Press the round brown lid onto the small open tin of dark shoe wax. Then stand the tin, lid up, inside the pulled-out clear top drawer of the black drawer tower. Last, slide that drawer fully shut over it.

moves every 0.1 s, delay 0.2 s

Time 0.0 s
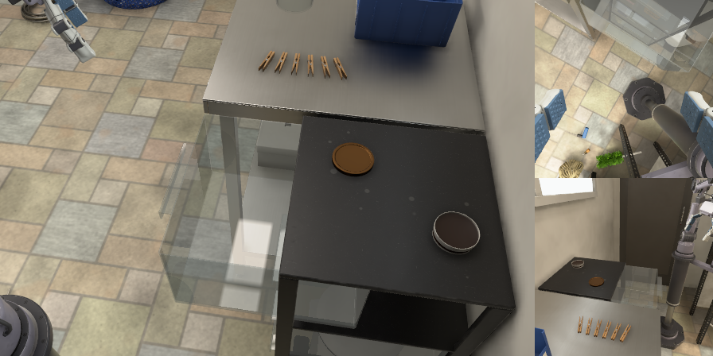C551 R434614416536593502534488407106

hold
R505502500
R514504500501500499500
R526508500
R537511499502499498500
R545514499503499497500
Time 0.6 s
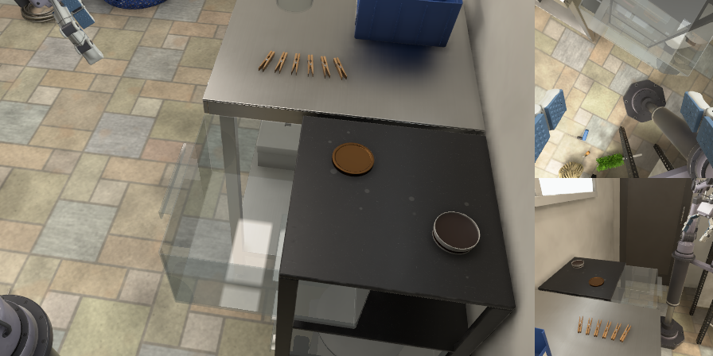C551 R438615416537593503534489407106

R549515499503499497500
R551516499503499497500
R552516499503499497500
R551516500502499497500
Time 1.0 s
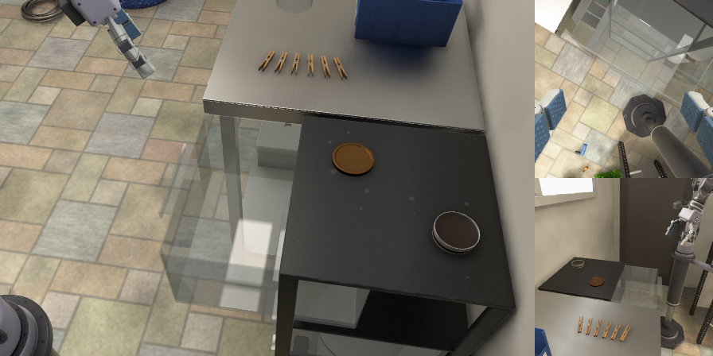C551 R458621416540592506535491407106

R551516500502499497500
R551516499503498497500
R551517499504499497500
R551519499503499496500
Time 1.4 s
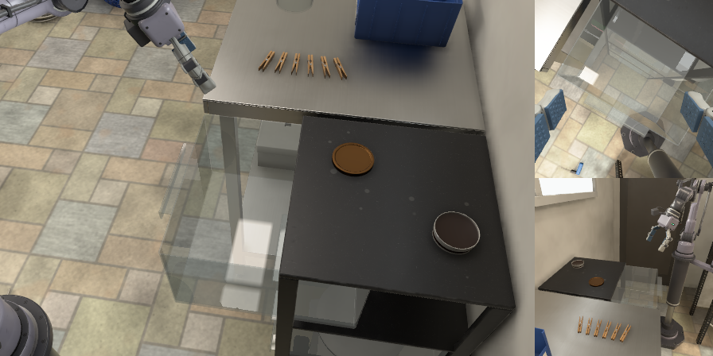C551 R480629416543590510537493407106

R549520500503499496500
R548522500504499496500
R548524499503499496500
R547526499502499497500
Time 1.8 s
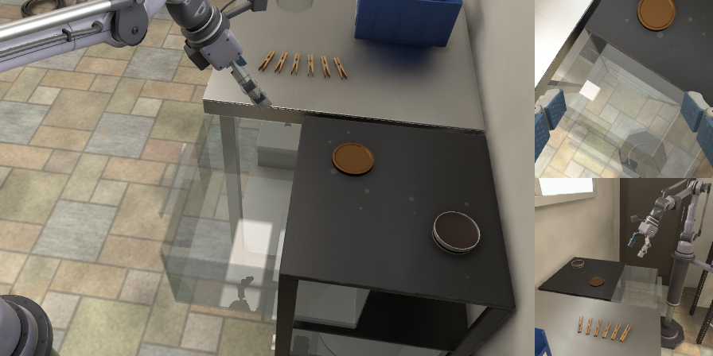C551 R502637415547587516538496408106

R546527499502499498500
R544529499503499497500
R543531499503499497500
R540531500502499498500
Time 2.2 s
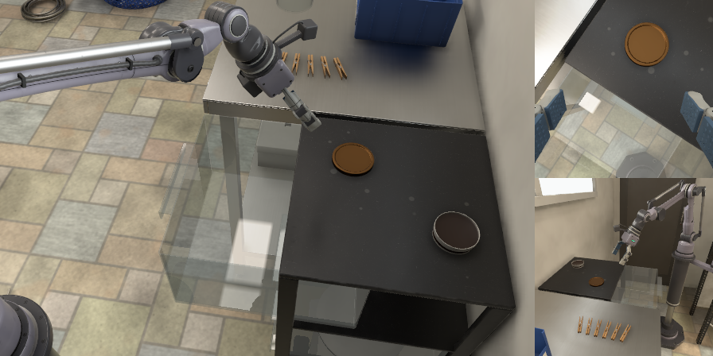C551 R523649415550584520540498408106

R536529500502499498500
R528524500502500498500
R520518499501500498500
R511510500
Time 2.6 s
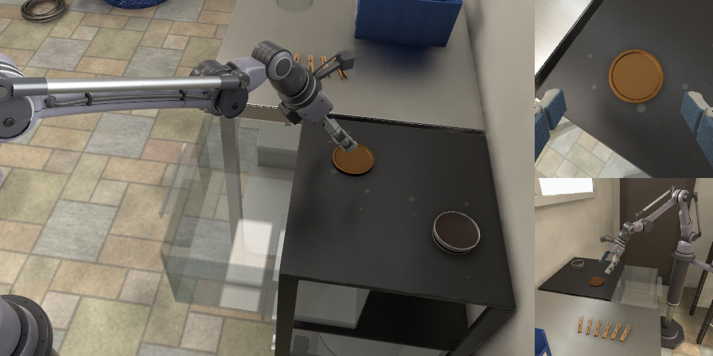C551 R539662415553582523541500409106

R504504500
hold
R500500500
hold
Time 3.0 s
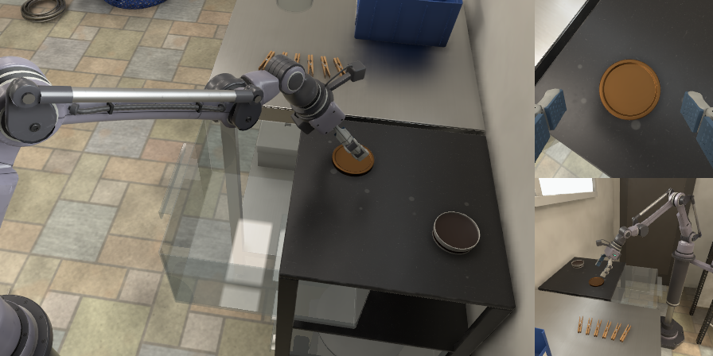C551 R543666415554581524541500409106

R503503500
R506509500500500500496
R510516500500501500500
R513521500500501500496
R511522500500501500500
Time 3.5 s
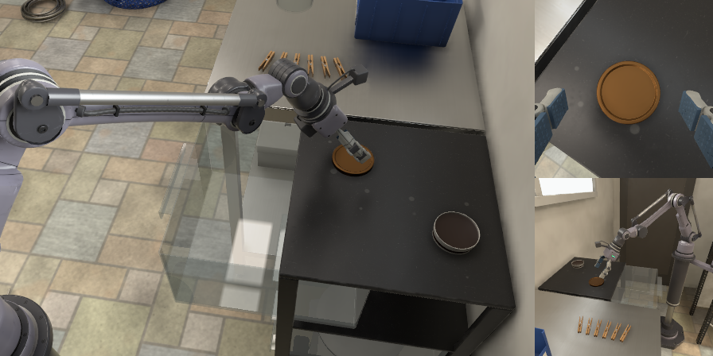C551 R545668415554581524541500409102

R506521500
R502518500
R500513500
R499507501
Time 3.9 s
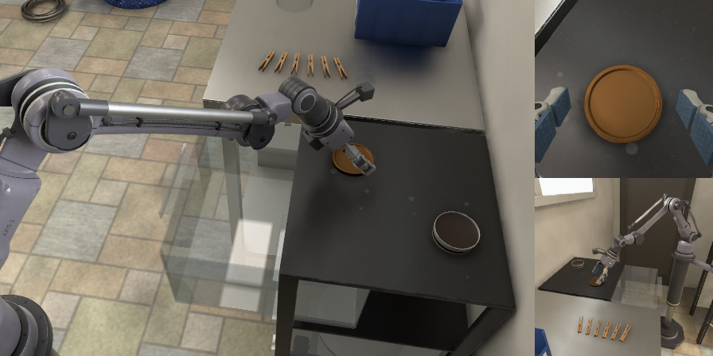C551 R549678415554581523540500408099

hold
R500501500
R500500500500500500472
hold
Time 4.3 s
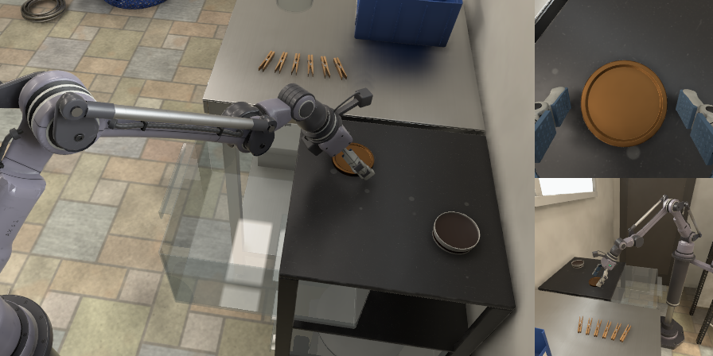C551 R549680415554581523540500408099

R500500500
hold
hold
hold
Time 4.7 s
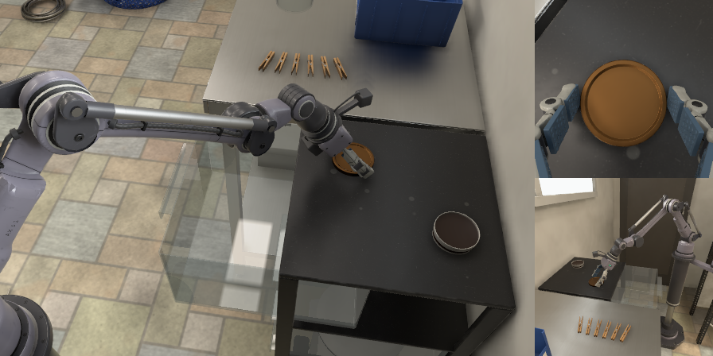C551 R549680415554581523540500408084

R502493497500501500500
R505485494500503500500
R510477488501506500500
R516472482500507500500
R523475473500509500500
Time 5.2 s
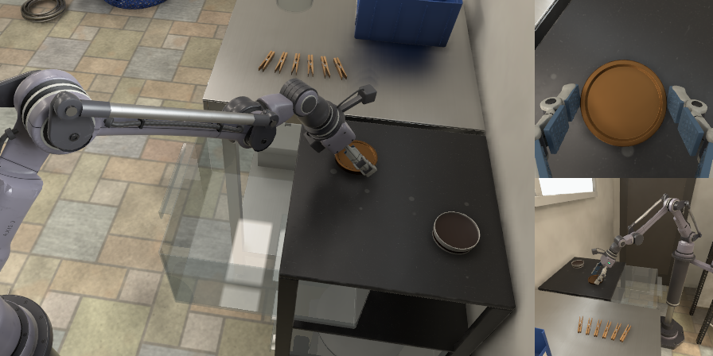C551 R550676413555581522537500407084

R528483467500511500500
R531493463500512499500
R532500462500511499500
R532504461500510500500
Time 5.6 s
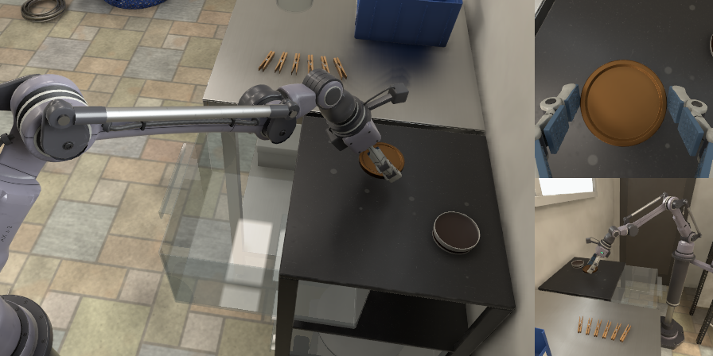C551 R561667401557581514523500403084

R532506462500509500500
R529506465500508499500
R525506470500507499500
R519506477500505500500
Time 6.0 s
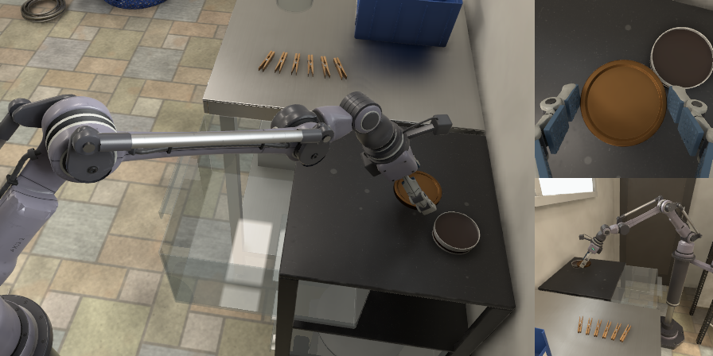C551 R575669385558581505508500400084

R512504485499503500500
R506502493499502500500
R502501498500501500500
R500500500
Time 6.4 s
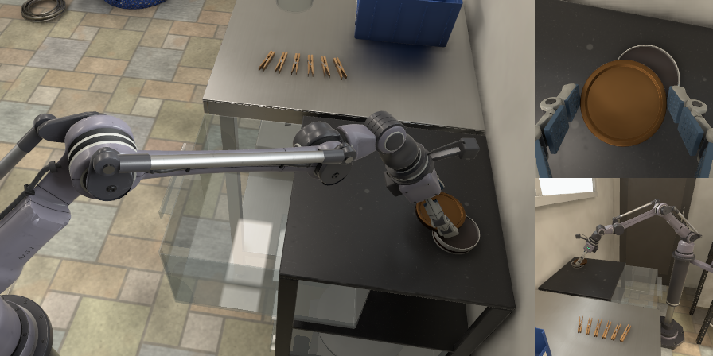C551 R582671376559581501502500400084

hold
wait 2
R504501497
R509501493
R512502489
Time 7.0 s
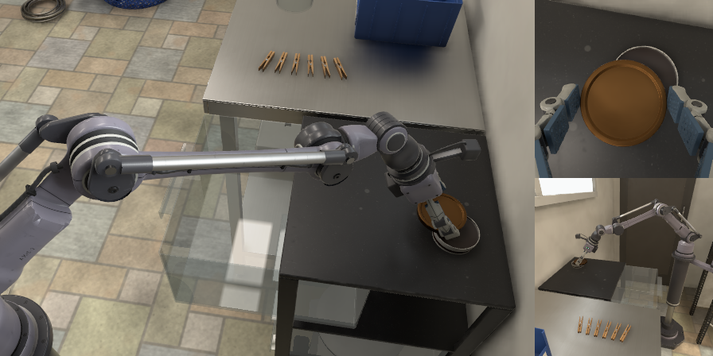C551 R582671376559581501501500400084

R513503489
R512503491
R508503494
R504504496
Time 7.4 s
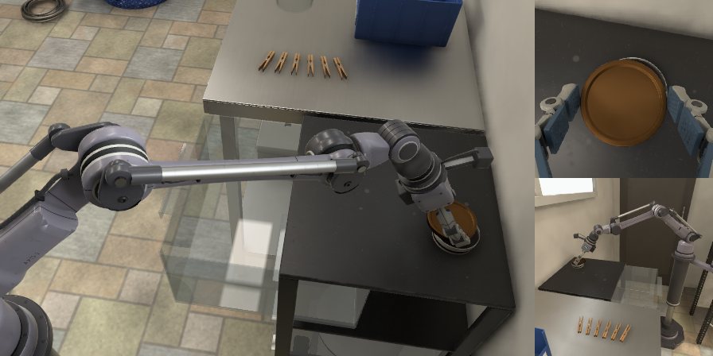C551 R587672372559581501501500400084

R501505499
R500505500
R500505500
R500505500
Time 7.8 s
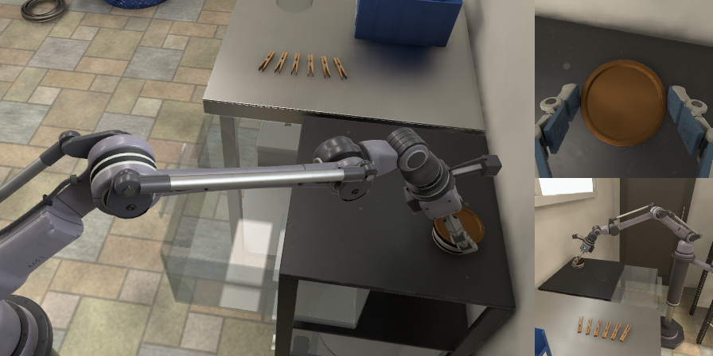C551 R589673370559581501501500400084

R500505500
R500508500
R500510500
R500509500
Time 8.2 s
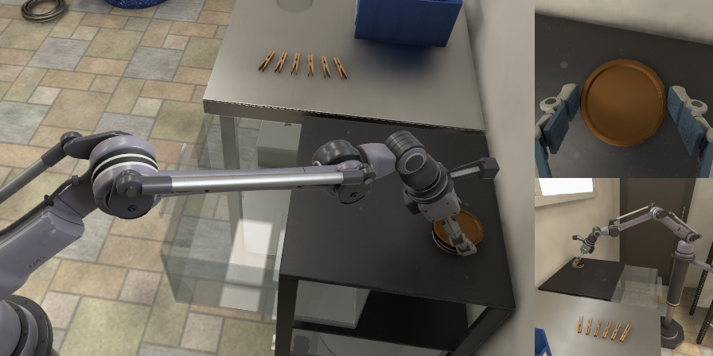C551 R589675370559581501501500400084

R500510500
R500510500
hold
hold
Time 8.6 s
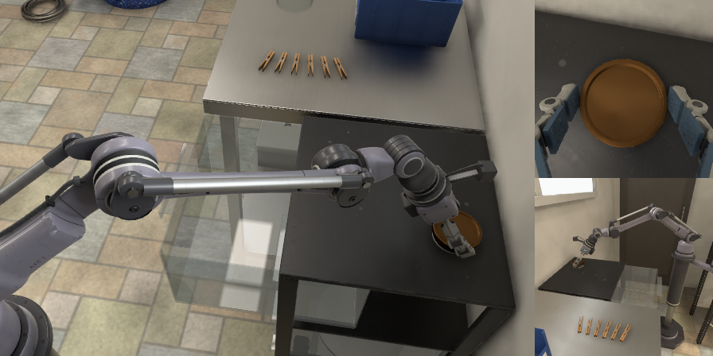C551 R589677370559580501502500400085

hold
R500498500
R498489500
R492480503501505502500
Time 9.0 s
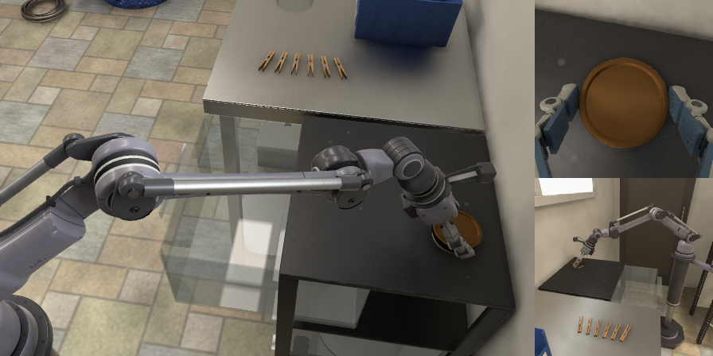C551 R589677370559580501502500400084

R484476506502509504500
R473474510503512505500
R464474511503514505500
R462482512503516505500
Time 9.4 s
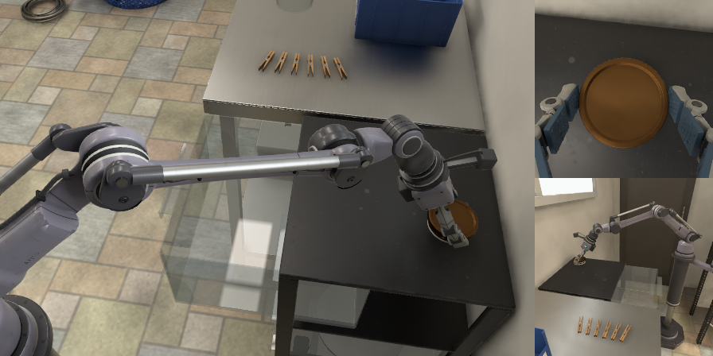C551 R584669372555583497492502400084

R464492511503518506500
R460498513503519506500
R454501515502519505500
R451503516501519505500
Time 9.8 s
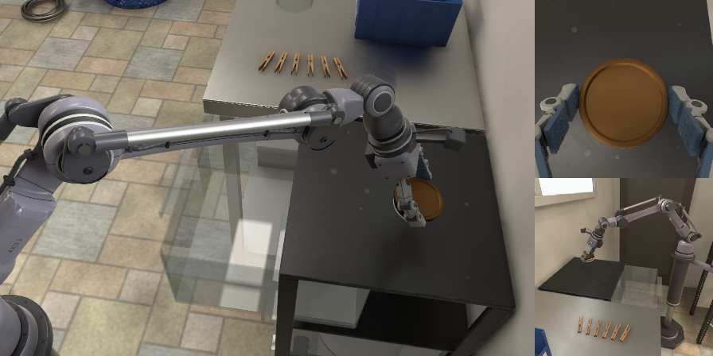C551 R568663377547587489468505406084

R450504517501520505500
R450504517501520504500
R450503516500520503500
R451503516500520503500
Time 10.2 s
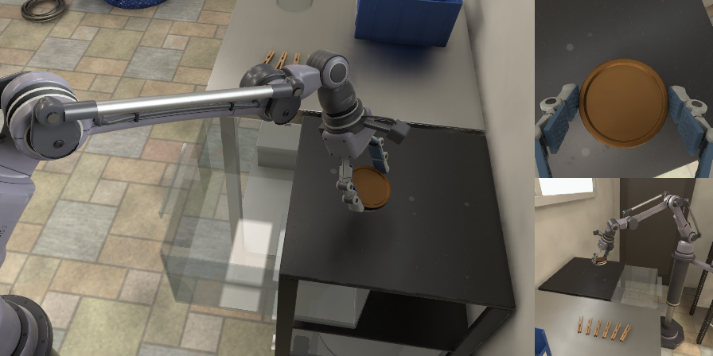C551 R546664384537590478441505419084

R453503516499520503500
R457503514498520502500
R460503513498520502500
R459504513498519501500
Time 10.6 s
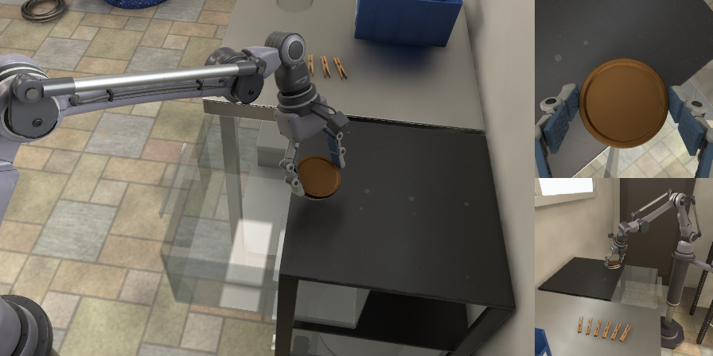C551 R526665390526591468420502440084

R457506514498517501500
R454507516497516500500
R452508516497516500500
R454508515496516500500
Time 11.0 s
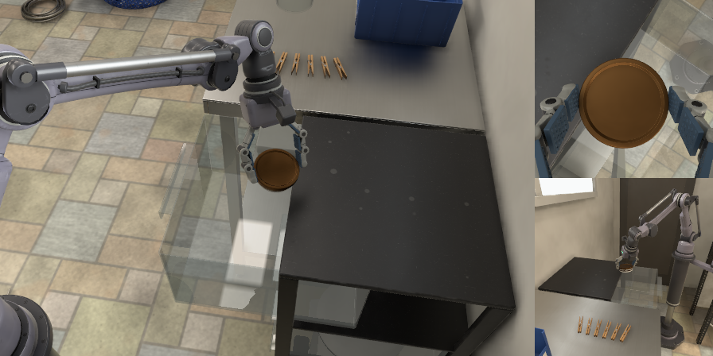C551 R507667396516590459407500464084

R459508513496516500500
R470506511497512499500
R480504507498508499500
R490502504499504500500
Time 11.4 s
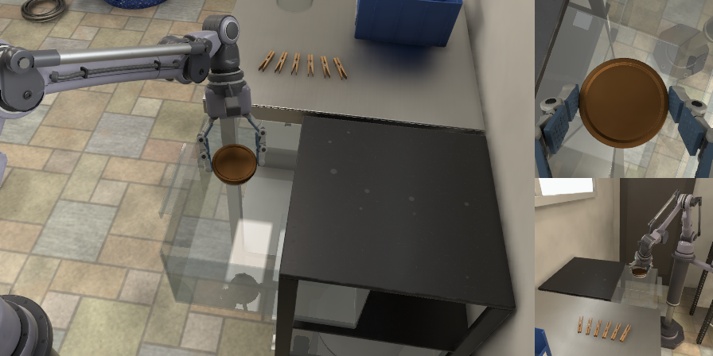C551 R488670402507587452401500486084

hold
hold
hold
hold
R503508499
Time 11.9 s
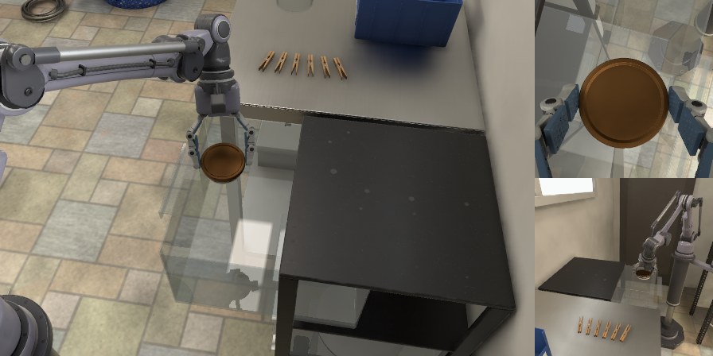C551 R485671404505587450400500491084

R506517499
R510529498
R513538498
R515545498
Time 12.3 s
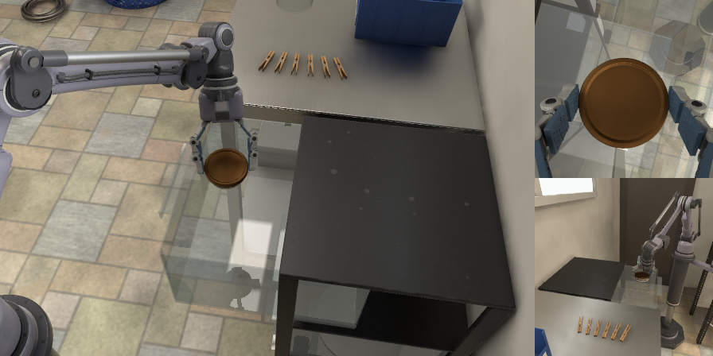C551 R486676403505587450400500491084

R515548498
R515549497
R514549498
R514548498
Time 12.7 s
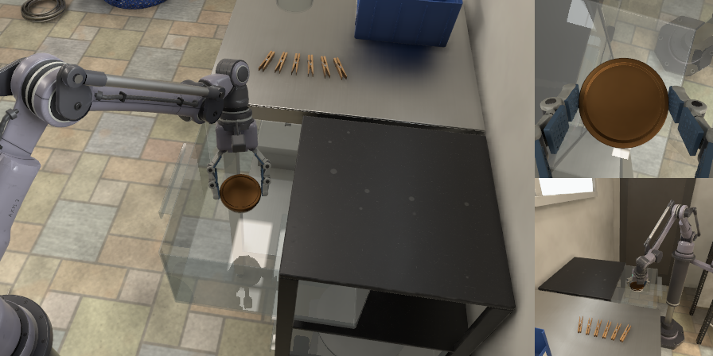C551 R493696402505587450400500491084

R514545498
R513540498
R512534499
R510525499
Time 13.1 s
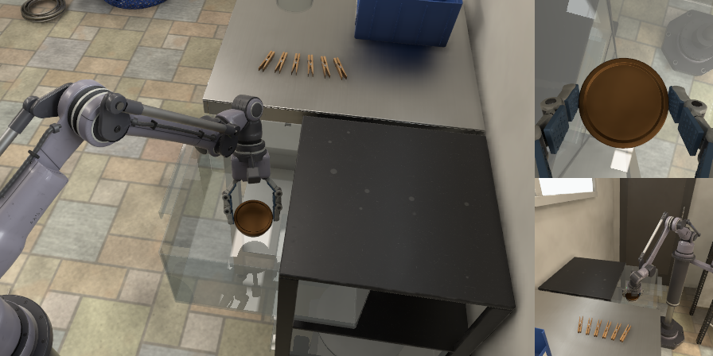C551 R499717401504587450400500491084

R507518499
R504513500
R502510500
R500509500
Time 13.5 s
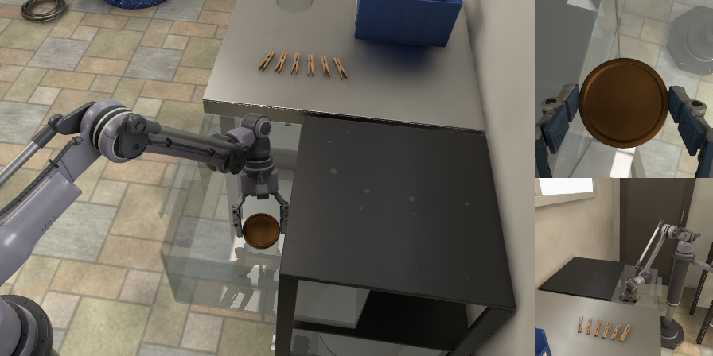C551 R503727401505587450400500491084

R500508500
R500505500
hold
hold
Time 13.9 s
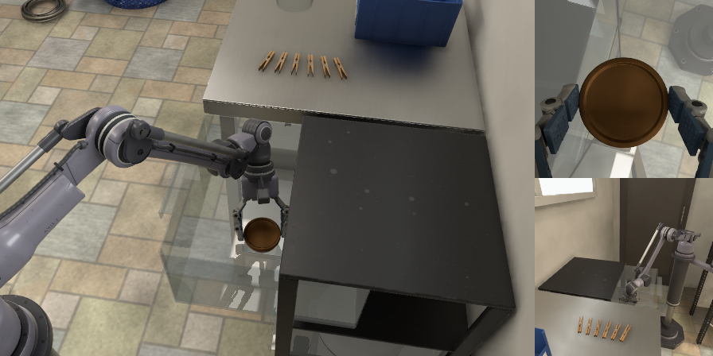C551 R503731401505586450400500491084

hold
R500501500501500501516
R500499500
R499491500
R498480500500501500500
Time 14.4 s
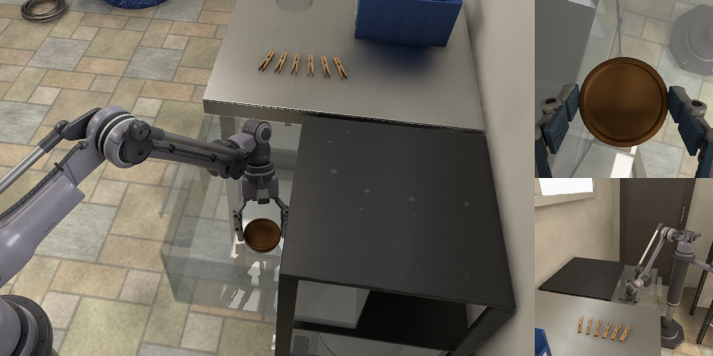C551 R503731401505587450400500491084

R492469501
R486461503
R483454503
R484450502
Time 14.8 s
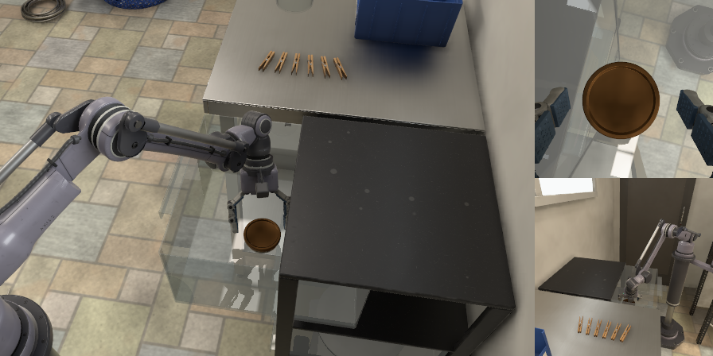C551 R502723401504587450400500492100

R484448502
R484448503
R485448503
R484449503500499500491
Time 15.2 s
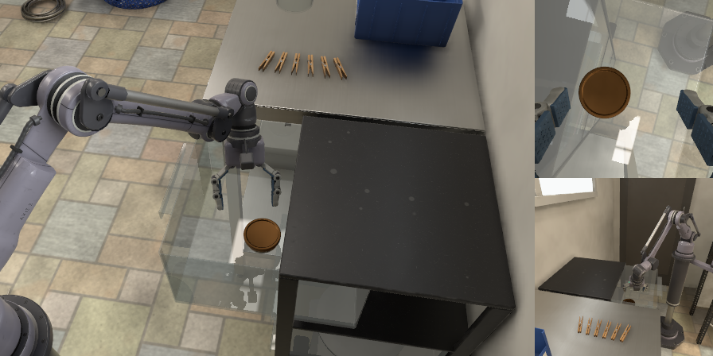C551 R495702402504587451400500492100

R478455503501497499500
R472464504503494497468
R468479506507488495500
R466492507510482492460
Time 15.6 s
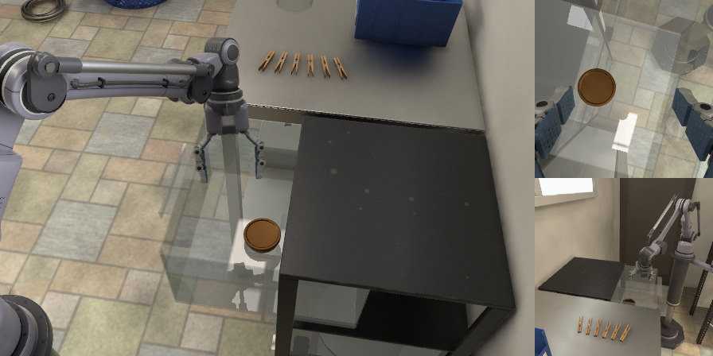C551 R487680403506587452401501490091

R459499508511480490500
R452500509510479490460
R450500509508479489500
R452502509507480488470
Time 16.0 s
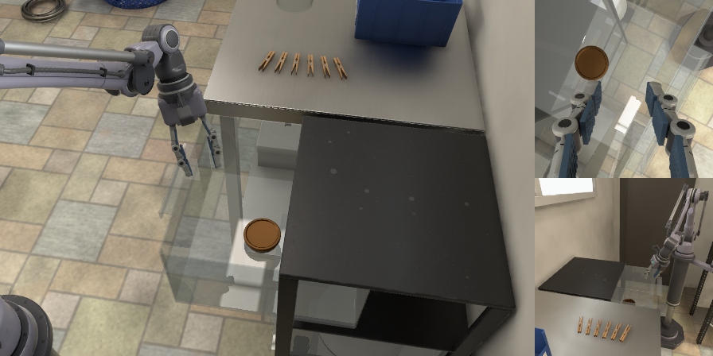C551 R471675406525591467406514468041

R461506507505483489500
R473512505504487491500
R485523503502493495500
R492531502
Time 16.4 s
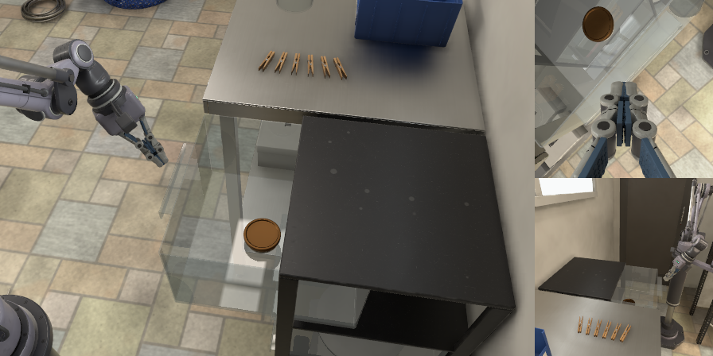C551 R451676410548587487424534445000

R498529500
R501522499
R502512500
hold
